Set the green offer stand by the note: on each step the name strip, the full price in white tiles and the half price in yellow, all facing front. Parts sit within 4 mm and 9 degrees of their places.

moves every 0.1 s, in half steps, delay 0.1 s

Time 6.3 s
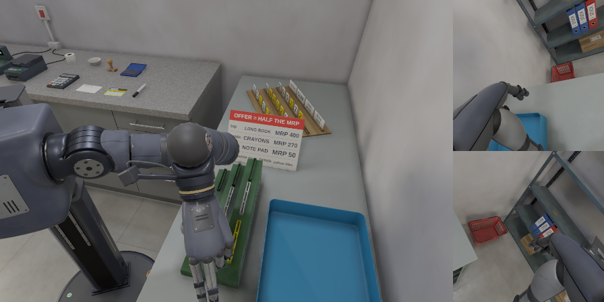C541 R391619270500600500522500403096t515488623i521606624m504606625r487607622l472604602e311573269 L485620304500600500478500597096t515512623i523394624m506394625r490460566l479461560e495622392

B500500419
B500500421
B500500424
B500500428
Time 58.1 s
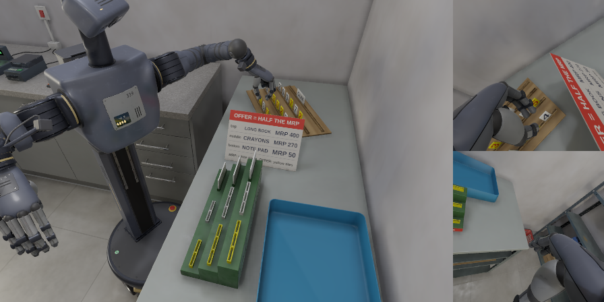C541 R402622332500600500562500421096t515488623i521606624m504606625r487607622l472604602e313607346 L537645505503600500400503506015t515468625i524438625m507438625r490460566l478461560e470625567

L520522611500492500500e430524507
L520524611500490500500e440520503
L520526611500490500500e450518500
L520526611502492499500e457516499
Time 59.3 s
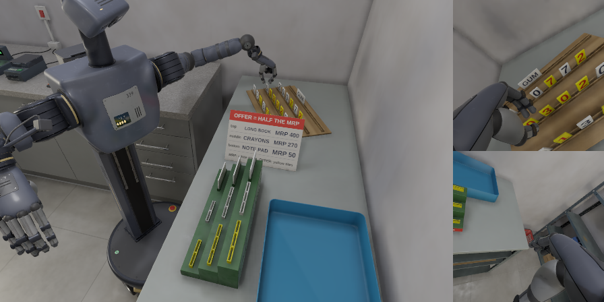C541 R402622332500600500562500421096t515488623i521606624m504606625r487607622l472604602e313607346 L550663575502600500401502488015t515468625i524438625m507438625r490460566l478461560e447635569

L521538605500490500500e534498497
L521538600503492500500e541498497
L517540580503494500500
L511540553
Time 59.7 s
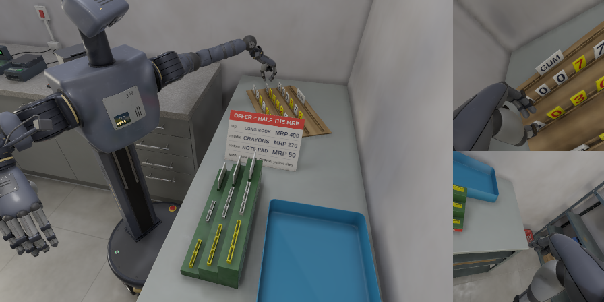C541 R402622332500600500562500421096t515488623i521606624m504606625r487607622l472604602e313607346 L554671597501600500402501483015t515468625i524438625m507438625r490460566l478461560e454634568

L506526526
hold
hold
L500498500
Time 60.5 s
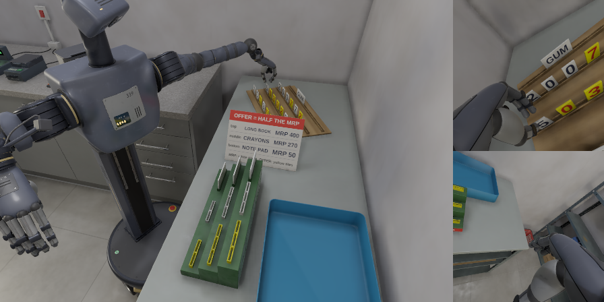C541 R402622332500600500562500421096t515488623i521606624m504606625r487607622l472604602e313607346 L555676602501600500402502482015t515468625i524438625m507438625r490460566l478461560e458635568

L502540499
L500538500t500496500i500503500m500503500
L500526500t500494500i500505500m500505500
L499512498t500494500i500505500
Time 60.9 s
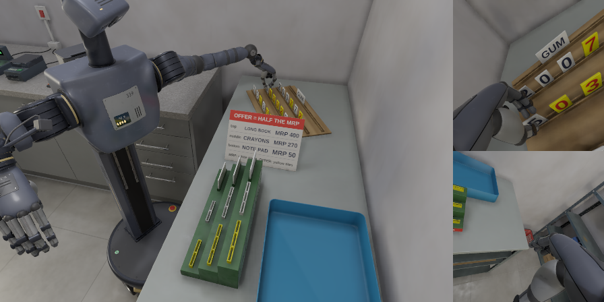C541 R402622332500600500562500421096t515488623i521606624m504606625r487607622l472604602e313607346 L555684602501600500402501482011t515466625i524440625m507440625r490460566l478461560e459637567

L499504498t500494500i500505500m500505500
L500500500t500495500i500505500m500505500
Lt500495500i500506500m500505500
Lt500495498i499502499m499501499
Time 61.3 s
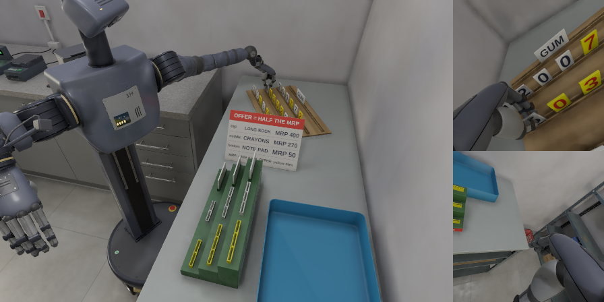C541 R402622332500600500562500421096t515488623i521606624m504606625r487607622l472604602e313607346 L555685602501600500402501482001t515461625i524445626m507445626r490460566l478461560e459638566

L500498500t501489496i498503498m499503498r500500498l500499498
L500484500t501484493i498505497m499505496r500500497l501500497
L500464500t502484494i498507497m500507496r500500497l501499497
L500434497r500500497l501499497
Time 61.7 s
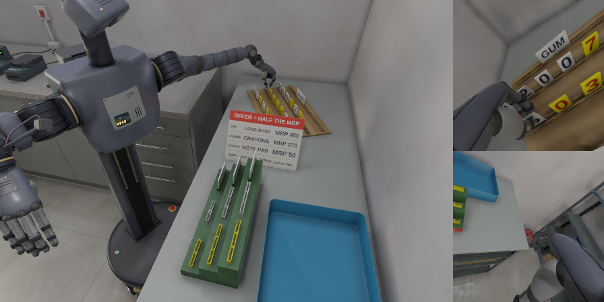C541 R402622332500600500562500421096t515488623i521606624m504606625r487607622l472604602e313607346 L555682602501600500402502482000t515459624i524445625m506445625r490460564l479461557e459638567

L499410496499502498500r500500497
L499394493499504498500i499508497m499507497r500500497l500500498
L500390487500506500500e505464509
L499390477501506502500t501486495r500499497l500500498e508468506
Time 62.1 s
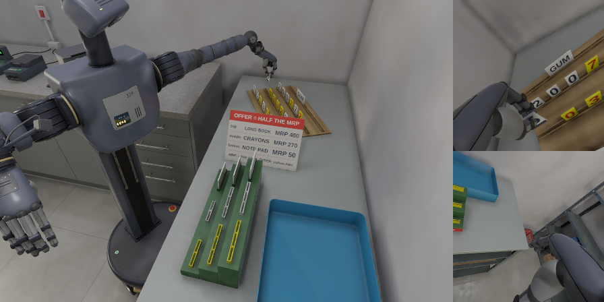C541 R402622332500600500562500421096t515488623i521606624m504606625r487607622l472604602e313607346 L555663601502600500401502483000t515459624i524445625m507445625r490460560l479460554e458631569

L500396466500506500500
L499410446500506500500r500499498l500499498
L498428423500506500500
L496454404500506500500r499499498
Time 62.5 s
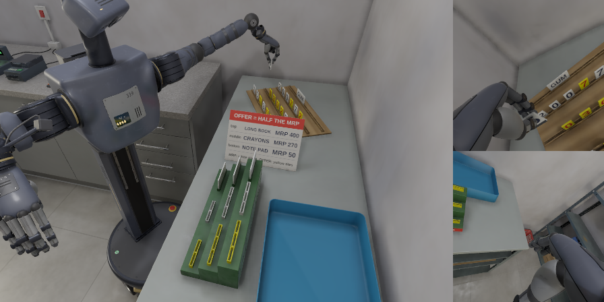C541 R402622332500600500562500421096t515488623i521606624m504606625r487607622l472604602e313607346 L555642592503600500401503488000t515459624i524445625m506445625r490459557l478459552e459625570

L494476393
L493488389500504500500r500499499l500499499
L491492387498506501500e499506498
L491492387498506501500e506506498
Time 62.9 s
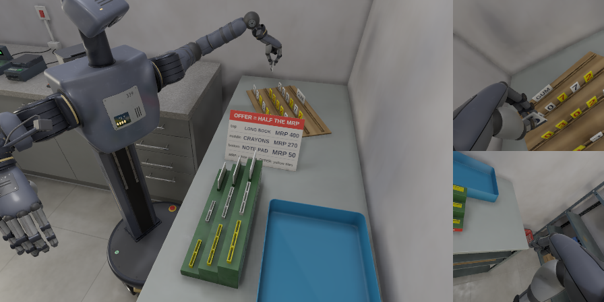C541 R402622332500600500562500421096t515488623i521606624m504606625r487607622l472604602e313607346 L554637569503600501400503491000t515459624i524445625m506445625r490458556l478458551e456624571

L491492387497506500500e512502498
L489494387500506500500e514498498
L484494388500506500500
L483494389498506501500
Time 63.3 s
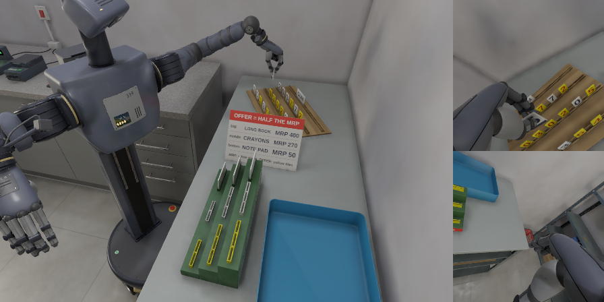C541 R402622332500600500562500421096t515488623i521606624m504606625r487607622l472604602e313607346 L551635545503600501400503495000t515459624i524445625m506445625r490458556l478458551e458624571

L481498388498506501500
L480498389500506500500e540490492
L478500390499506498500e545490488
L476500390497506500500e548484489
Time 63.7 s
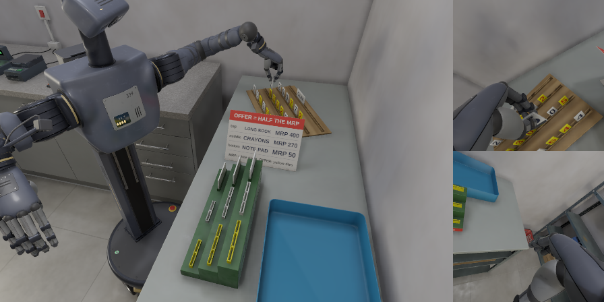C541 R402622332500600500562500421096t515488623i521606624m504606625r487607622l472604602e313607346 L547635521504600501400504499000t515459624i524445625m506445625r490458556l478458551e465621570

L473502390498506501500e557476484
L471504391500506500500e566476476
L471504391500506500500
L468506391
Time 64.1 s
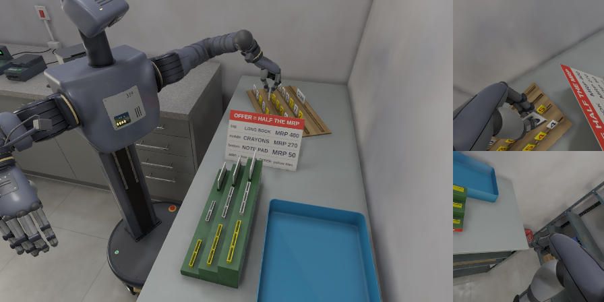C541 R402622332500600500562500421096t515488623i521606624m504606625r487607622l472604602e313607346 L541635498504600501400504504000t515459624i524445625m506445625r490458556l478458551e477617566

L465508393500506500500
L464510395500506500500
L461512394498506501500
L458514394498506501500
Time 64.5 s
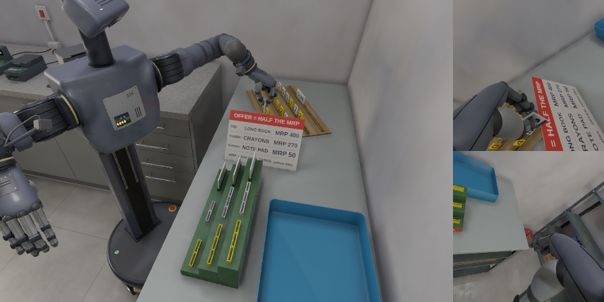C541 R402622332500600500562500421096t515488623i521606624m504606625r487607622l472604602e313607346 L533637475504600501400504507000t515459624i524445625m506445625r490458556l478458551e494610557

L455516397500506500500
L454516398500506500500e579462398
L452518399500506500500
L449518402499504498500
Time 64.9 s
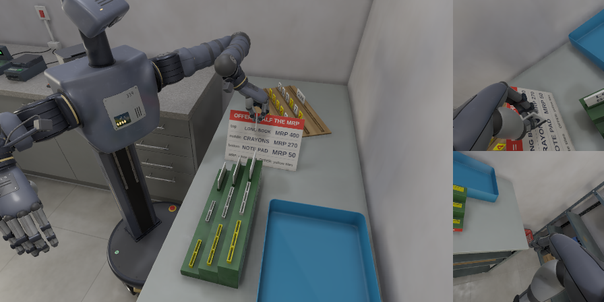C541 R402622332500600500562500421096t515488623i521606624m504606625r487607622l472604602e313607346 L524641453504600500401504512000t515459624i524445625m506445625r490458556l478458551e512602538

L447522403498504501500
L446524404498506501500
L444526406500506500500e530484365
L440526407500506500500e515470362
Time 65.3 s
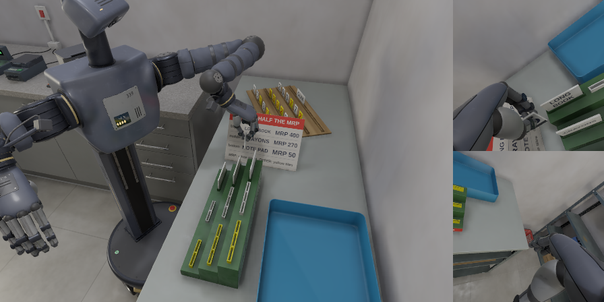C541 R402622332500600500562500421096t515488623i521606624m504606625r487607622l472604602e313607346 L512646432504600500401504515000t515459624i524445625m506445625r490458556l478458551e523598511

L439526408500506500500e499458362
L437528409500506500500e486454365
L438528411499506498500e475462370
L440532412497506500500e468486378
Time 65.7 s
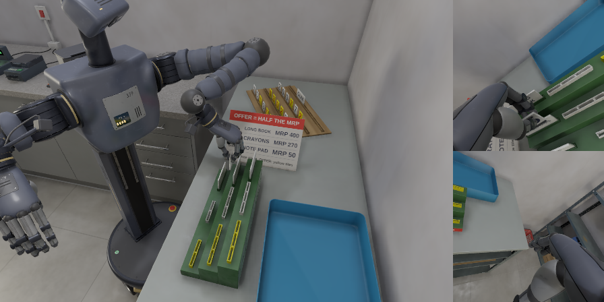C541 R402622332500600500562500421096t515488623i521606624m504606625r487607622l472604602e313607346 L499652413505600500402505519000t515459624i524445625m506445625r490458556l478458551e524590481

L441540417498506501500
L451558429500506500500
L462576446500504500500
L476578468498504501500
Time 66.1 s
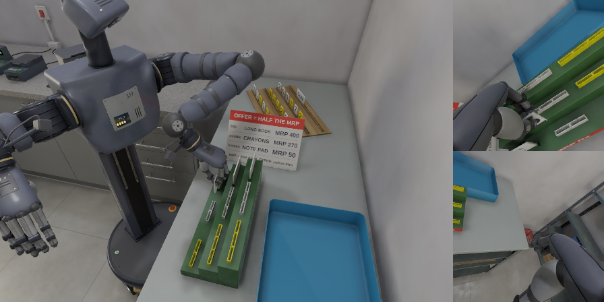C541 R402622332500600500562500421096t515488623i521606624m504606625r487607622l472604602e313607346 L488662396505600500403505523000t515459624i524445625m506445625r490458556l478458551e517591457

L488566486e490538472
L499540498
L501514502
hold
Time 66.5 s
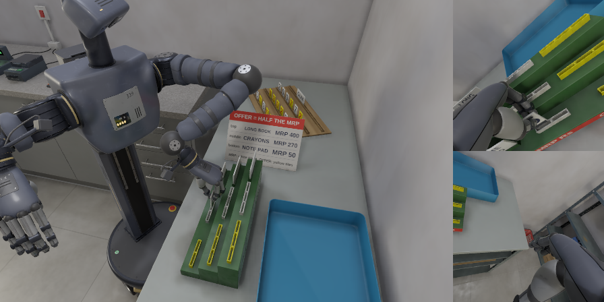C541 R402622332500600500562500421096t515488623i521606624m504606625r487607622l472604602e313607346 L486674393505600499403505524000t515459624i524445625m506445625r490458556l478458551e515599450

hold
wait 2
L498502501500498497500
L496504501499498496500
L494506500
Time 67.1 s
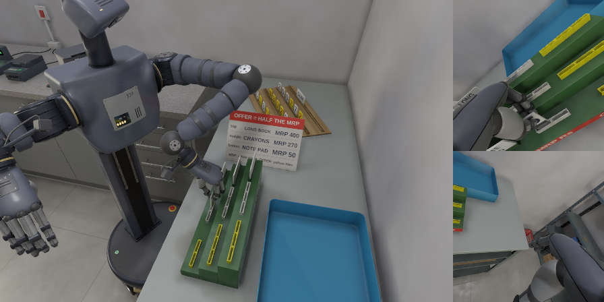C541 R402622332500600500562500421096t515488623i521606624m504606625r487607622l472604602e313607346 L485674393505600499403505524000t515459624i524445625m506445625r490458556l478458551e515600450

L497506500
L500508500
L501510502
L501510502
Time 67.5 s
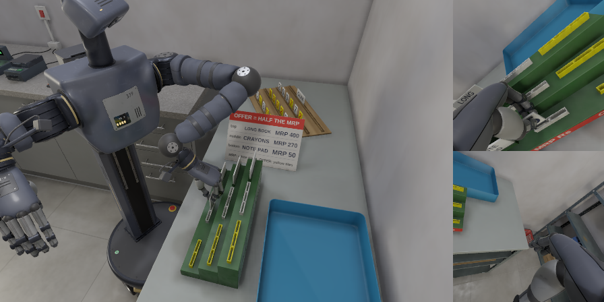C541 R402622332500600500562500421096t515488623i521606624m504606625r487607622l472604602e313607346 L485675393507600499403507523000t515459624i524445625m506445625r490458556l478458551e514601448

L500512500
L500512500
L500510500
hold
